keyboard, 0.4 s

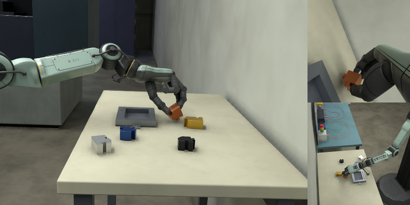R 77 281 1026, 49 80 -35, 85 -34 40, 28, tips 20 32 148, 31 81 150, 8 78 149, -13 50 69. Camera 1195, 1 26 97, 100 -5 0

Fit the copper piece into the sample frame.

> d1 r2 w18 i21 j12 x15 ring 0 2 -1
